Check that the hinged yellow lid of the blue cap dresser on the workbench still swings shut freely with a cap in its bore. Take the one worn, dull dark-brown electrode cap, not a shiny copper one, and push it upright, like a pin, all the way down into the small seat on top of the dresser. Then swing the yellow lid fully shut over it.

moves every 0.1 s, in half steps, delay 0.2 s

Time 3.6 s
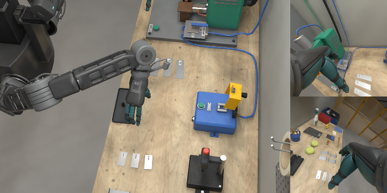C556 R481784425507600501461504408096t515488623i521606624m504606625r487607622e403745419 L499780558509599492416503446096t515512623i521394624m504394625r487393622e413745617

hold
Rm500498500
Ri498500500m500481499r500489501
Ri496500500m500456485r500458494
Ri495500500m502446462r502437467
Rm502461457r503451448
Ri498500500m502484470r502480459
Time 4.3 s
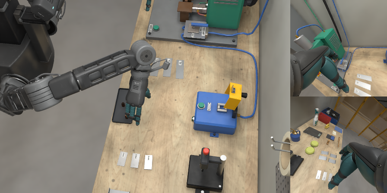C556 R481784425507600501461504408085t515488623i518605624m504571616r487575619e403745419 L499780558509599492416503446096t515512623i521394624m504394625r487393622e413745617

Rr501497481
Rm500499494r500499493
Rt500501500i500499500m500500496r500500495
R490510513500498496500t500512501i500489501m500500497r500501496
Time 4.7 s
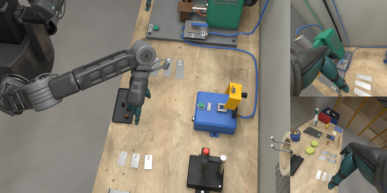C556 R481784425507600501461504408072t515488623i515605624m506544577r490539570e403745419 L499780558509599492416503446096t515512623i521394624m504394625r487393622e413745617

R478524532499496492500t500515501i500487501
R464538550497492488500t500514501i500485501
R456548565496490483500t500513500i500486500
R449554572496490481500t500513500i500487500
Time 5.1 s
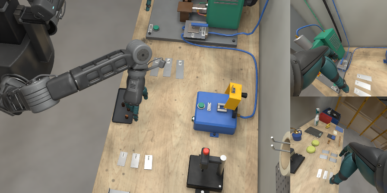C556 R478787429510599501463505407053t515501624i515593625m506544574r490540566e401744417 L499780558509599492416503446096t515512623i521394624m504394625r487393622e413745617

R446558578496490481500t500513500i500489500
R446560578496490481500t500505500i500495500
R446560578496488479500t501515498i501485498m500500497r500500498e489486509
R447560576498488480500t500502500i500498500m500499500r500499500e494484517
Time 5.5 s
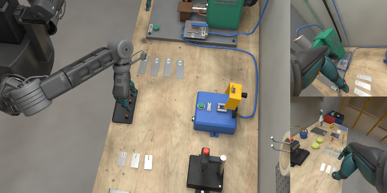C556 R467800446526597498472506404029t515516625i515576625m506544574r490540566e395741413 L499780558509599492416503446096t515512623i521394624m504394625r487393622e413745617

R444560578498488482500t500504499i500494499m500500501r500499500
R446560578496488481500t499496501i499505501r500500501
R446560578496488481500
R447560576496490481500
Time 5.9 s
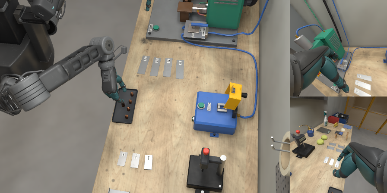C556 R458811460538592499480507402020t515522624i516570625m506543574r490540566e394739416 L499780558509599492416503446096t515512623i521394624m504394625r487393622e413745617

R447560576496490481500t500499500
R449564576496488481500i500501500
R451568575496488479500
R458578567498488480500
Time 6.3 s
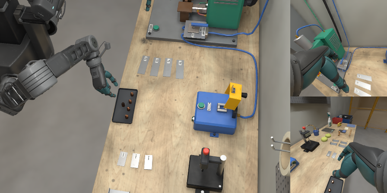C556 R447825478553585499490505401025t515519624i515574626m506544574r490540566e400737433 L499780558509599492416503446096t515512623i521394624m504394625r487393622e413745616

R467586558496488481500e558550587
R476594548496490481500e579588566
R485602541498490482500e586618553
R496602530498490482500e578628537
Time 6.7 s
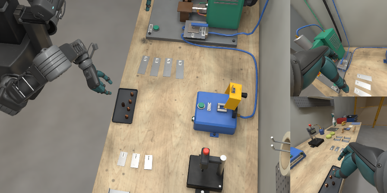C556 R440842490564577502499503400025t515519624i515575626m506544574r490540566e412747451 L499781558509599492416503446096t515512623i521394624m504394625r487393622e413745616

R506600521498490484500e566634524
R511592509497492488500e549624510
R512580503497494490500e537610496
R510562499499496492500e524592489
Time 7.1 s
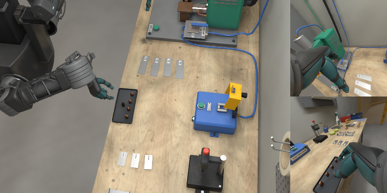C556 R440860495572570505505501400025t515519624i515575626m506544574r490540566e423767456 L499780558509599492416503446096t515512623i521394624m504394625r487393622e413745616

R508548499499496494500e513576490
R506530499e507546489
hold
hold
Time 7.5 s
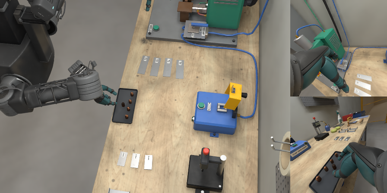C556 R443872495575566506508500400025t515519624i515575626m506544574r490540566e429787455 L499781558509599492416503446096t515512623i521394624m504394625r487393622e413745617

hold
R500502498t500502500i500499500
R509506489t500505500i500495500e503514478
R518512482t500505500e504526462
R526518483t500505500i500495500e503540460
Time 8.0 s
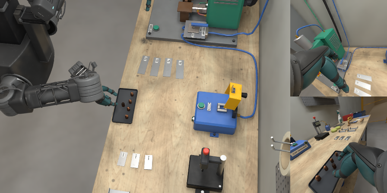C556 R443873495575566506509500400025t515519624i515575626m506544574r490540566e429789454 L499780558509599492416503446096t515512623i521394624m504394625r487393622e413745617

R527522491t500504500i500495500e502540468
R525524497t500504500i500495500e499544474
R520520500t500504500i500494500e498540480
R512514501t500504500i500494500e499526488
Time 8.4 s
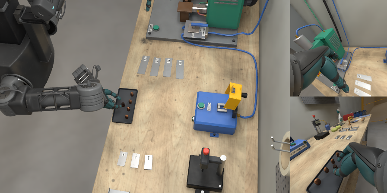C556 R448877492575566506508500400015t515526624i516568626m506544574r490540566e430798446 L499781558509599492416503446096t515512623i521394624m504394625r487393622e412745617

R506504501t500504500i500494500e499510494
Rt500504500i500494500e500500500
Rt500505500i501494500
Rt499500500
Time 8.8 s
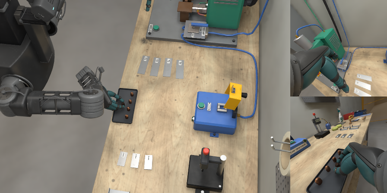C556 R450880492575566506509500400007t515530624i516562626m506544574r490540566e430802444 L499781558509599492416503446096t515512623i521394624m504394625r487393622e413745616

Rt500505498i501493497m500500499
R500498500t501511496i502489495m500500497r500500497
R500480500t502517495i502486495e498504486
R500458498500502498500i502487495m500500497r500500497 Le500498500
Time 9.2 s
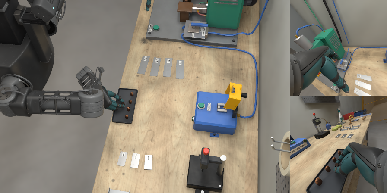C556 R450879492575566506509500400005t515531625i516558626m506544574r490540566e430802444 L499780558509599492416503446096t515512623i521394624m504394625r487393622e412745616

R505438489500506500500t502515495m500500497r500500497e499464478 Le500502500
R513424479500512500500t501510497i501491497m500500497e497428488
R522414466500520500500t501506498i500494498m500500497r500500497e493394493
R530420453500528500500t501507498m500500497r500501497e484386496
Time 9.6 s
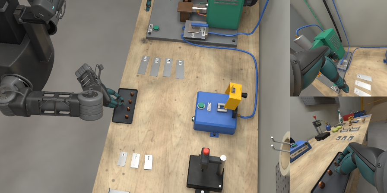C556 R451870491575566504506500400003t515532624i516558625m506544570r490540561e429795440 L499781558509599492416503446096t515512623i521394624m504394625r487393622e412745617

R530426447500530500500m500500497e479402489
R530438449500530500500t502510498i501492498m500500497r500501498e478424485
R525448459500524500500t502507498i501494498r500501499e479440489
R520458468500520500500e485458490
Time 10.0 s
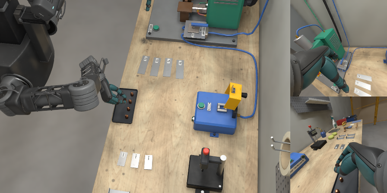C556 R456854481575566490487500401004t515532624i516558625m506544566r490541558e426775438 L499781558509599492416503446096t515512623i521394624m504394625r487393622e413745617

R510476481
R505492493t501507498
hold
R500500500498502500500
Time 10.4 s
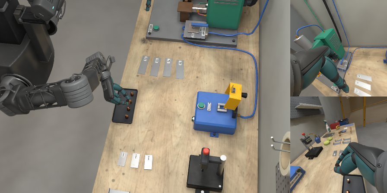C556 R460847475573566482476500403004t516532624i516558625m506544565r490542557e424769436 L499780558509599492416503446096t515512623i521394624m504394625r487393622e413745617

hold
R500500500500500500500
hold
B506500502
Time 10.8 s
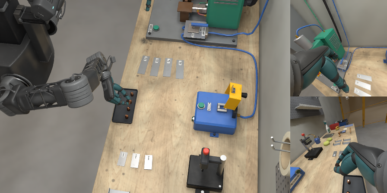C556 R460847475573566481475500403004t516532624i516558625m506544565r490542557e424769437 L499780558509599492416503446096t515512623i521394624m504394625r487393622e413745617

B516500506
B529500511
B540500515
B550499519
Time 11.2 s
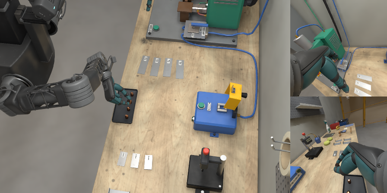C556 R462847475573566482476500403004t516532624i516558625m506544565r490542557e427769436 L501781559509599492416503446096t515512623i521394624m504394625r487393622e414745617

B558498522
B564497525
B568496526
B570495527
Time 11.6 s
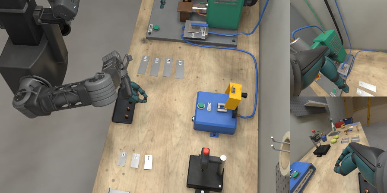C556 R483847477574566486481500402004t516532624i516558625m506544565r490542557e449769437 L517781562510599492419503442096t515512623i521394624m504394625r487393622e428745616

B569494526
B566492525
B560492523
B553492521
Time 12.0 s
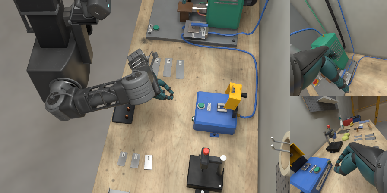C556 R514847481575566491489500401004t516532624i516558625m506544565r490542557e482769438 L541780568510599493423503436096t515512623i521394624m504394625r487393622e447745615

B544493518
B534494513
B522495509
B511497504
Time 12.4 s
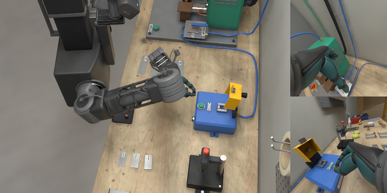C556 R539847484575566496495500400004t516532624i516558625m506544565r490542557e513769439 L561780573511599493428503431096t515512623i521394624m504394625r487393622e465745614

hold
hold
hold
hold
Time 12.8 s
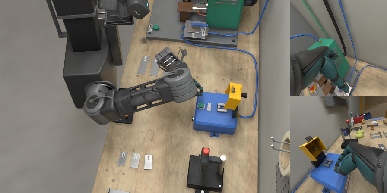C556 R543847484575566497496500400004t516532624i516558625m506544565r490542557e516769439 L564780574511599494429503430096t515512623i521394624m504394625r487393622e467745613

hold
hold
hold
R524506487
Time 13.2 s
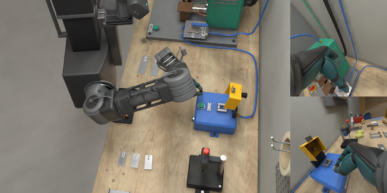C556 R543847484575566497496500400004t516532624i516558625m506544565r490542557e516769439 L564780574511599494429503430096t515512623i521394624m504394625r487393622e467745613

R551512474
R573516462
R577520461
R571522462t500509498i501493498
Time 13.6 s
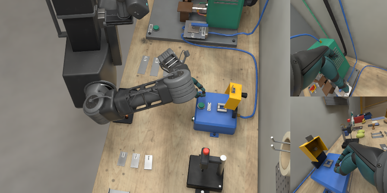C556 R548848482575566497496500400004t516532624i516558625m506544565r490542557e516769437 L564780574511599494429503430096t515512623i521394624m504394625r487393622e467745613

R558522469t500510497i501491497r500501499
R543520477t501511497i502490497m500501499
R528518483t502512496i502488496m500501498e506520485
R513512490t502508498i501492498r500500499e505520489
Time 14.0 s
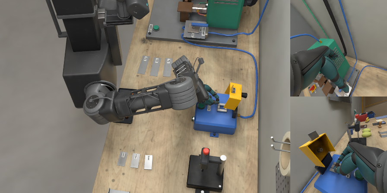C556 R563852474575566497496500400004t515532624i516558625m506544565r490542557e517771431 L564780574511599494429503430096t515512623i521394624m504394625r487393622e467745613

Rt501506498i500494498r499500500
Ri501494498m500499501r500500501
R500498502
hold
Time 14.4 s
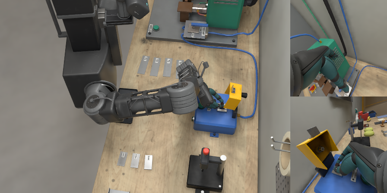C556 R566855472575566497496500400005t515532624i516558626m506545563r489543556e517774429 L564781574511599494429503430096t515512623i521394624m504394625r487393622e467745613

R502502500
R502506498
R502510496
R505510495
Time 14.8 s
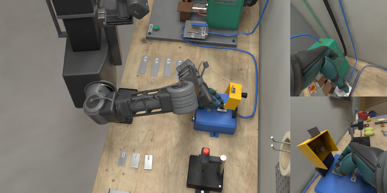C556 R567855472575566497496500400004t515532624i516558626m506544564r490543557e517775429 L564780574511599494429503430096t515512623i521394624m504394625r487393622e467745613

R505508495
R502508496
R500508498
R500510502e505520495
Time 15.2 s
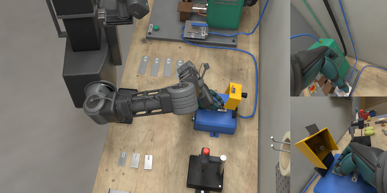C556 R567857471575566497496500400004t515532624i516558626m506544564r490543557e518776429 L564780574511599494429503430096t515512623i521394624m504394625r487393622e467745613

hold
hold
hold
hold
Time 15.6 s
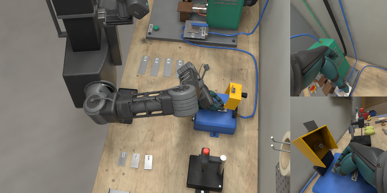C556 R567859471575566497496500400004t515532624i516558626m506544564r490543557e518778428 L564781574511599494429503430096t515512623i521394624m504394625r487393622e467745613

Rt501505499i500496499m500500501
Rt500502500i500498500
Rt500499500i500501500m500500499
Rt500497500i500503500m500500499
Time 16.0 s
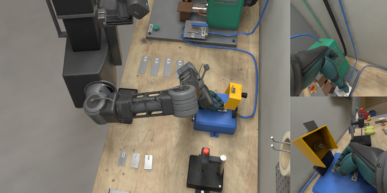C556 R567858471575566497496500400005t515532624i516559626m506544565r490543557e518778428 L564780574511599494429503430096t515512623i521394624m504394625r487393622e467745613

Rt500495500i500505500
Rt500494500i499509500m500499505r500498504
Rt500497500i499506499m500500505r500498506
Rm500500503r500498506
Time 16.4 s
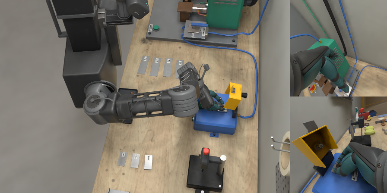C556 R567858471575566497496500400011t515528624i516563626m506544564r490543557e518778428 L564780574511599494429503430096t515512623i521394624m504394625r487393622e467745613

R500498500i500501500m500500502r500499504
R500490504m500500502r500500503
R499482512m500500502r500500502
R501486524m500500502
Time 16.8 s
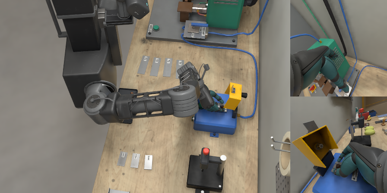C556 R567858471575566497496500400015t515526624i515568625m507544570r490540565e518778428 L564780574511599494429503430096t515512623i521394624m504394625r487393622e467745613

R500496532m500500502
R499508524m500500502
R499512510m500500502
Rm500500502
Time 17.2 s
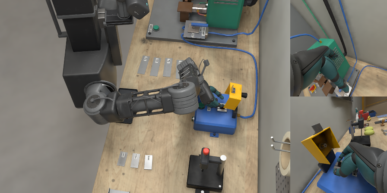C556 R567856476575566497496500400015t515526624i515568626m507543572r490540566e518777431 L564780574511599494429503430096t515512623i521394624m504394625r487393622e467745613

R500506500
Ri499500500
hold
R500502502t500494500i499507500
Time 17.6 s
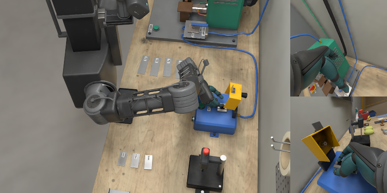C556 R567857477576565497496500400015t515526624i516568625m507543574r490540566e519779432 L564780574511599494429503430096t515512623i521394624m504394625r487393622e467745613

R499486512502502502500t500482500i499522499
R497470528502506502500t500471500i499538497
R501460557502512502500t500469499i500535496
R506464581500518504500i501516498
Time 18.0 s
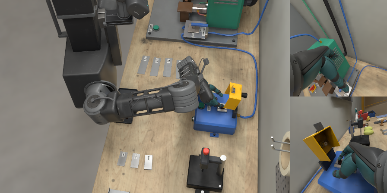C556 R567854479575566496494500400043t515508625i514591625m507543574r490540566e519778434 L564781574511599494429503430096t515512623i521394624m504394625r487393622e467745613

R512466598501522506500e500530589
R523464593501520508500i500497501e500552581
R551460558501514508500e502558551
R580458520501508506500e503552525
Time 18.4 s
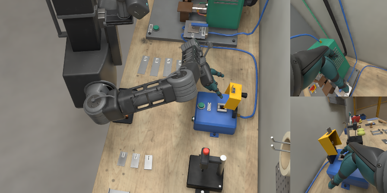C556 R569847497571569486481500402072t515488623i515607623m507543574r490540566e518783450 L564780574511599494429503430096t515512623i521394624m504394625r487393622e467745613

R598458491502502504500e503540508
R597458483502500504500e499532506
R582464473502498504500e502522502
R565470463502498502500
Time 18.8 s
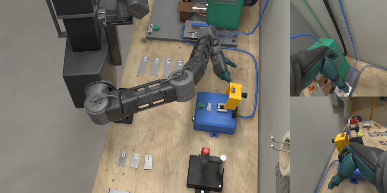C556 R584839499567573484476500403072t515488623i515606623m507543574r490540566e519791454 L564780574511599494429503430096t515512623i521394624m504394625r487393622e467745613

R536478454500498500500
R509484455
R497494473
R497498490
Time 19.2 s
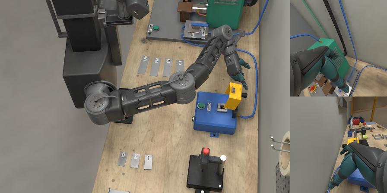C556 R595833490565575484477500403072t515488623i515606623m507543574r490540566e520792450 L564780574511599494429503430096t515512623i521394624m504394625r487393622e467745613

hold
hold
hold
hold
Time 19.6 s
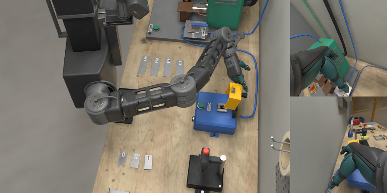C556 R594833489565574485477500403072t515488623i515606623m507543574r490540566e520792448 L564780574511599494429503430096t515512623i521394624m504394625r487393622e467745613

hold
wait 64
R484492502e499480494
R463488506500500498500e497462488
R443488509499500494500e496452485
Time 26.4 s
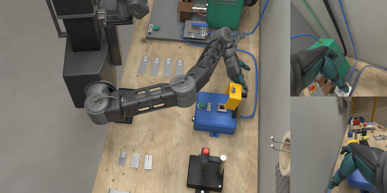C556 R593833489565574485477500403072t515488623i515606623m507543574r490540566e520790447 L564780574511599494429503430096t515512623i521394624m504394625r487393622e467745613

R428496512497500492500e493454487
R420510515497500490500e493458495
R422526515497502490500e491464509
R430544514497502490500e492478515
